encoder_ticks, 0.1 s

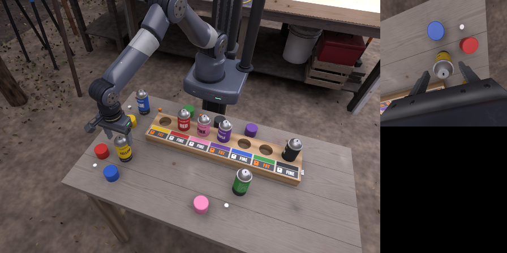R joints 17 53 61 0 66 -17, 602 -168 125, 0 0 -100, 1 -100 0, 74. Torso joints 554. Base. Camera 1019 262 820, -62 -23 -75, -37 93 2
2243,2649,2744,2047,2799,1849,74,554,0,0,2048

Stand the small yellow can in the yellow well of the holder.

2243,2655,2747,2047,2790,1849,74,554,0,0,2048
